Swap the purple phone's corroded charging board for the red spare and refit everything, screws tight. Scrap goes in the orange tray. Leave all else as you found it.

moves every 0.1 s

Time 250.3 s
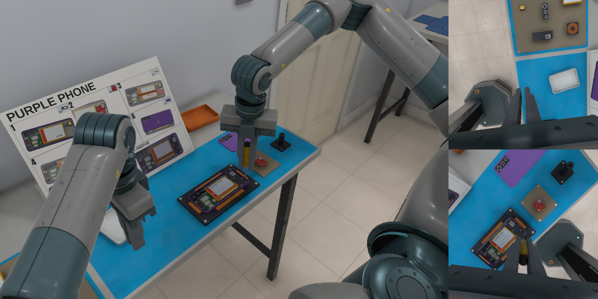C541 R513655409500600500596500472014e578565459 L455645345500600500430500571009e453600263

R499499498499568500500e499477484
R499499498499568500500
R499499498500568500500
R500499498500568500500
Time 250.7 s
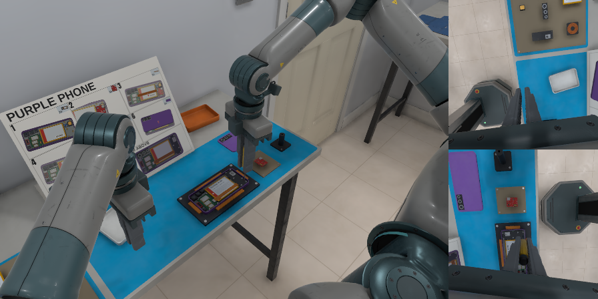C541 R512655408500600499544499410014e578557453 L455645345500600500430500571009e453600263

R500499498500568500500e497475475
R499499498500568500500
R499499498501568500500
R500499498501568500500
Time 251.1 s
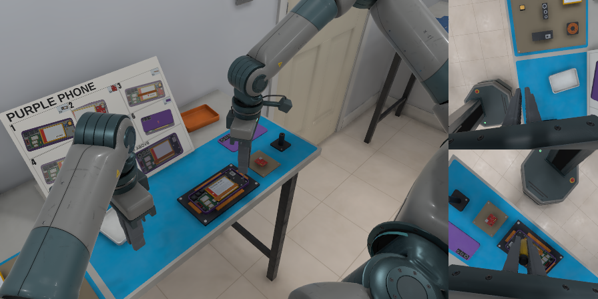C541 R511655407500600499464500407014e577548444 L455645345500600500430500571009e453600263

R500500499500568500500
R500500499500568500500
R500500499500568500500e495478462
R500499499501568500500
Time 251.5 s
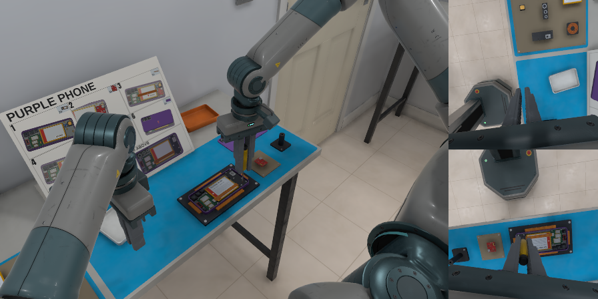C541 R511655407500600499407500464014e576539433 L455645345500600500430500571009e453600263

R500499499501568500500
R501500499500568500500
R501500500500564500500
R501500501500545500500
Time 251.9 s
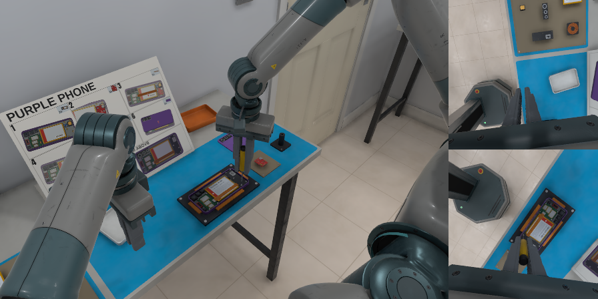C541 R510656406500600500410500543014e575533418 L455645345500600500430500571009e453600263

R501499500500523500500
hold
hold
hold
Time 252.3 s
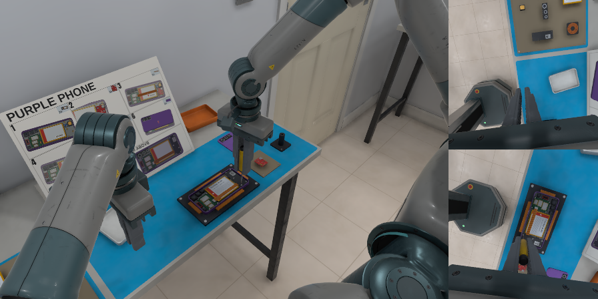C541 R510656406500600500421500561014e574531414 L455645345500600500430500571009e453600263

R502501500e497503504
R502504500e496506507
R501508500e495508509
R501510500500496500500e494510512
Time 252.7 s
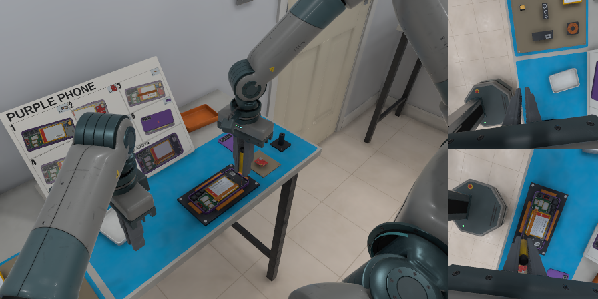C541 R510657407500600500420500560014e574532416 L455645345500600500430500571009e453600263

R501507500500476500500e496513522
R502507500500452500500e499523543
R502507500500434500500e501530555
R502507500499427500500e501534556
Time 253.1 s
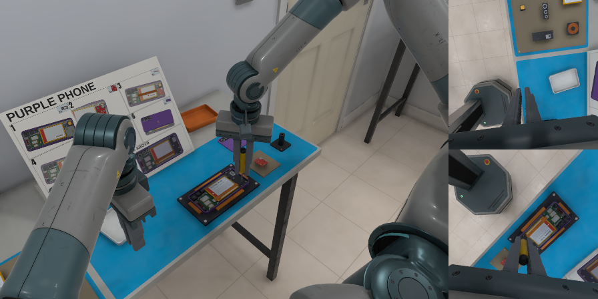C541 R510657406500600502400500509014e574537426 L455645345500600500430500571009e453600263

R502507501498426500500e500534550
R501507500498426500500e498535543
R501507500499425500500e497535538
R501507500499425500500e497535534
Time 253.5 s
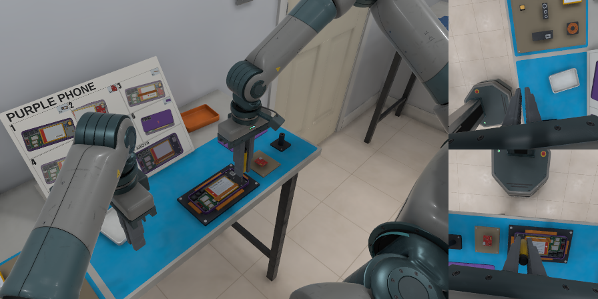C541 R510657407500600501431501428014e575547441 L455645345500600500430500571009e453600263

R502507500499425500500e497535531
R502507500499425500500e497535528
R502507500499425500500e496534525
R502507500499426499500e496534523
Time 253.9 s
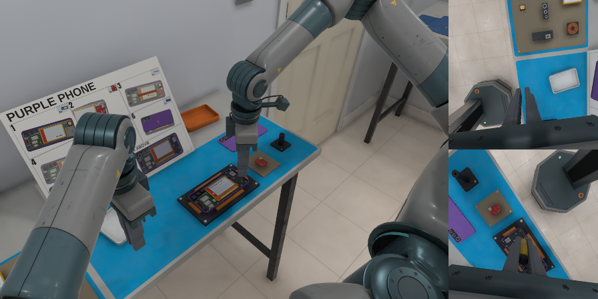C541 R510657407500600501513501401014e575557451 L455645345500600500430500571009e453600263

R502507500499426499500e495533520
R502507500499425500500e495533518
R502507500499425500500e496531516
R502507500500425500500e496529514
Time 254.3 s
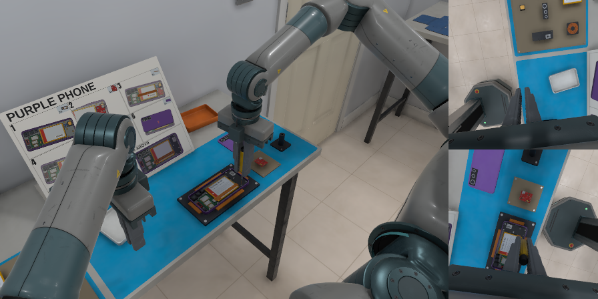C541 R510657407500600500586501448014e575566457 L455645345500600500430500571009e453600263

R502507500500427500500e495529512
R502507500500428499500e495528511
R501507500500428499500e495527510
R501507500500429499500e495525508
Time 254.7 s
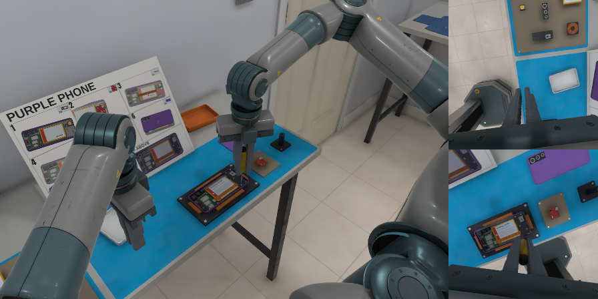C541 R510657406500600501595500532014e574573460 L455645345500600500430500571009e453600263

R501508500500429499500e496525508
R502508501499429500500e496525507
R502508501499429500500e497524507
R502508500500429500500e496524506
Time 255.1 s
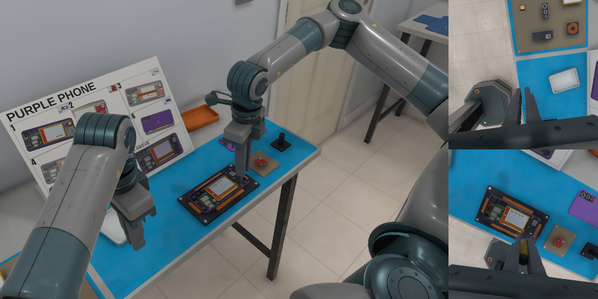C541 R510657406500600500538500592014e574580463 L455645345500600500430500571009e453600263

R501508500500443500500e496519504
R501508500500466500500
hold
hold
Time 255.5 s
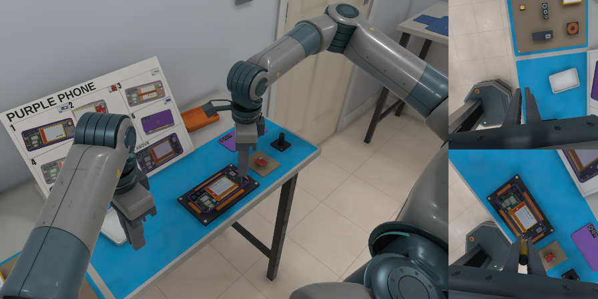C541 R510657406500600500500500600014e573583464 L455645345500600500430500571009e453600263

R501508500500499500500
hold
R501504500500500500500
R501498500500502500500
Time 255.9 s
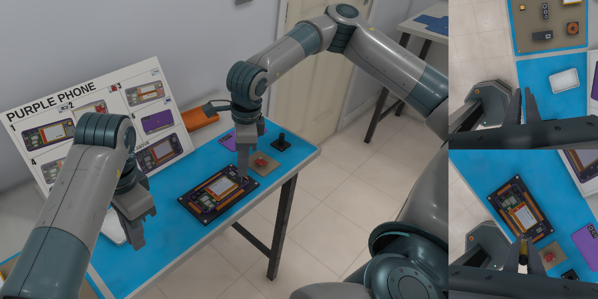C541 R510657406500600500499500600014e573583464 L455645345500600500430500571009e453600263

R501496500500517500500
R502496500500539500500
R503496500500557500500e502485496
R502498500500566501500e502483495
